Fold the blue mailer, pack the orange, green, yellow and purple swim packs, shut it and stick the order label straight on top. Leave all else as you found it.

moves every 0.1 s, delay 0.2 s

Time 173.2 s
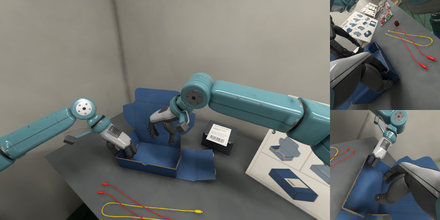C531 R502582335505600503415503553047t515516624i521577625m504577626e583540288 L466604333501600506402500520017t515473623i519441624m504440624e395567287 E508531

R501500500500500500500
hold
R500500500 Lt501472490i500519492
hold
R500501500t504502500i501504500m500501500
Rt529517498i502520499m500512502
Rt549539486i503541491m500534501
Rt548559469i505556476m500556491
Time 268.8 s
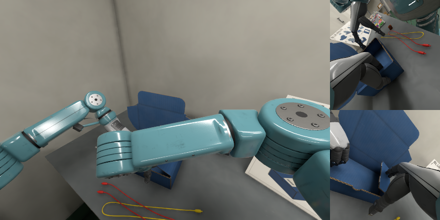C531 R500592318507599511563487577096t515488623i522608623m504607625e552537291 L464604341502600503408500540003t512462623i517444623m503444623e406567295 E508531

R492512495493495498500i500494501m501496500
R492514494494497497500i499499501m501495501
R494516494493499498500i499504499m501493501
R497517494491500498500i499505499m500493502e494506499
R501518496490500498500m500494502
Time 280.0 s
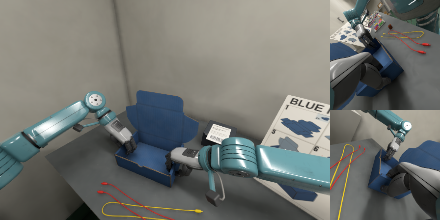C531 R513603317483598510426480564005t514545622i521562624m504569623e608561274 L464605342502600503408500540003t512463623i517445623m503444623e405567295 E508531

Rt506522489m500497499
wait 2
R498502503500500499500
R498505503499500497500
R498507503498500495500
R498509502497500493500
R498511502496500493500
R499514502496500493500
R500516502497500494500t505523488m500499500
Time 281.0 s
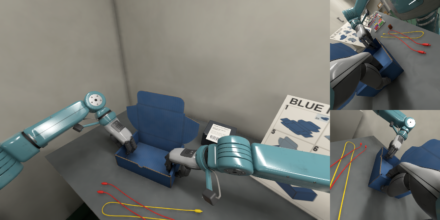C531 R513604317489599508425486564005t514545622i521562624m504569623e606560277 L464605342501600503408500539003t512463623i517445623m503444623e405567295 E508531

R500517502497500495500
R501518502
R501518502
R501519502
hold
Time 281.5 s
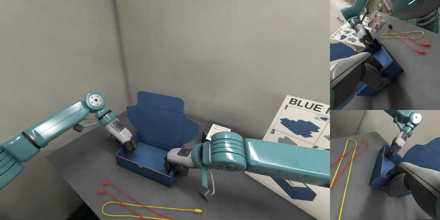C531 R513604317495600506424492564005t513547621i521563624m504569623e604559279 L464605342501600503408500539003t512463623i517445623m503444623e406567296 E508531

hold
R500517502
R501518502
hold
hold
R501513502 L499516500
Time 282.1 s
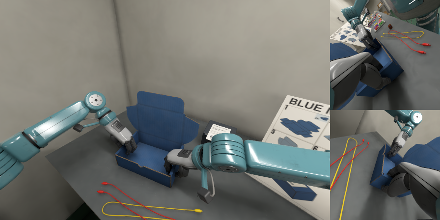C531 R513605317495600506424492564004t512547620i521563624m504570624e604559279 L464605342501600503408500539003t512463623i517445623m503444623e406567296 E508531

R501508502 L499512500
R501504502 L499508500
R502501501498500499500 L500505499499500500500
R507500500498498499500 L502504495500499500500
R512501497499496499500 L505505489499497500500
R515501495500495500500t506522489i499480493m500494498 L507505487499495501500
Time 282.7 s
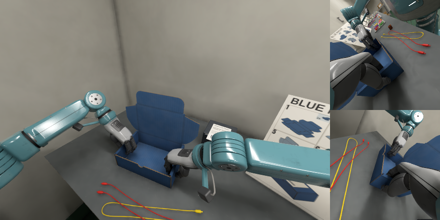C531 R513604316496600504424494565005t513548620i521564625m504570624e604558278 L464604341501600502408500540003t512463623i517445623m503444624e406567295 E508531

R515501494500494500500 L507505487499495501500
R515501495499494499500 L507505487500495501500
R516501495499494499500i498478492 L507505487500495500500
R516501495500494500500 L506505487499495500500
R515501495500495500500 L506504488499495501500
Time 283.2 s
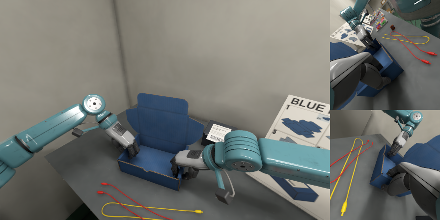C531 R520604314495600503418494557004t513549621i522565625m504571624e610557273 L468604335501600502406500533003t512462623i517444624m503443624e402568292 E508531

R511502496499497499500 L505504488500495501500
L504505489500496501500
L502504492
L501504496
L500504499499499500500
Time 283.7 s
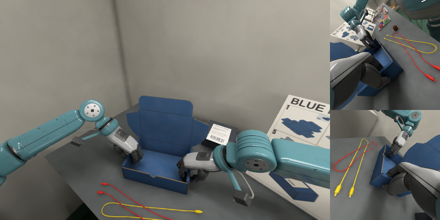C531 R525604312495600503415494552004t513549621i522565625m504571624e615557269 L472604329501600503403500525003t512462623i517444624m503443624e399569289 E508531

hold
hold
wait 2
R500500499
hold
R500500499 Lt506472487i503519492m501510496
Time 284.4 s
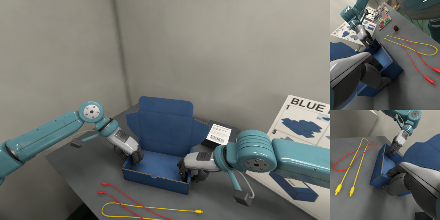C531 R525604311495600502415494552004t513549621i522564625m504571624e615557269 L472604328501600502403500524003t512462623i517444624m503443624e399569289 E508531

hold
hold
hold
L500500500500500500500
hold
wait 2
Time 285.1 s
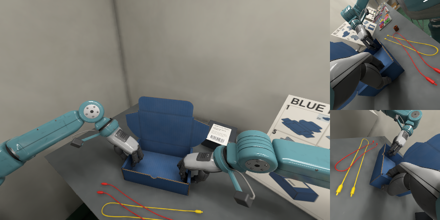C531 R525604311495600502415494552004t513549621i522564625m504571624e615556269 L473604328501600502403500524003t514463623i521444624m504444624e399569289 E508531

Rt504514493i498486495m500496499 Lt502480492i499512495m501506497
Rt501503499i499497499m500499500 Lt500495498i500503499m500501499
Rt500499500i500501500m500501500 Lt500501500i500499500m500499500
Rt500499500i501501500m500502500 Lt500501500i500499500m500499500
Rt500499500i501502500m500502500 Lt500501500i500498500m500498500
Rt500498500i500502500m500502500 Lt500502500i500498500m500498500
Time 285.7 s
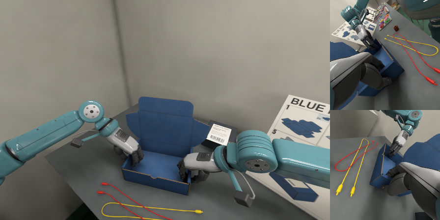C531 R525604311495600502415495552008t512547622i522566625m504572625e615556269 L473604328501600502403501524007t514465624i521443625m504443624e399569289 E508531

Rt501488501i500506500m500507500 Lt501507500i500492500m500492500
Rt502474502i499512500m500512501 Lt501513500i500484500m500488500
Rt502472502i499514500m500515500 Lt501517501i500482501m500484501
Rt502479501i499509500m500510500 Lt500515501i500485501m500485501
Ri499502500m500503500 Li500493500
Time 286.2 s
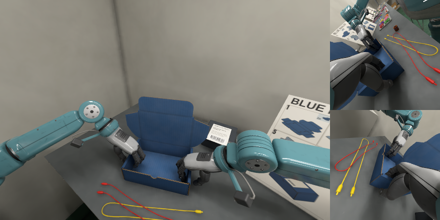C531 R525604311495600502415495552035t514529624i522576626m504582625e615556269 L473604328501600502403500524027t515474624i521431625m504432624e399569289 E508531

Rm500498500 Lt500505500i500497500
Rt500498500m500497500
Rm500496500
Rm500496500
Rm500495500
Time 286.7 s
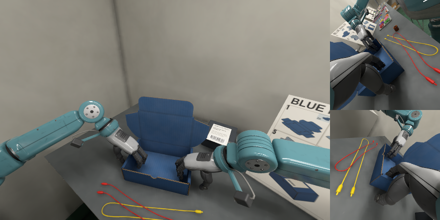C531 R525604311495600502414495552055t515514624i521580626m504587625e615556269 L473604328501600502403500524051t515486625i521420625m504420625e399569289 E508531

Rm500496500
hold
hold
hold
R500495500 L500496500
R500481500 L499483499499500501500
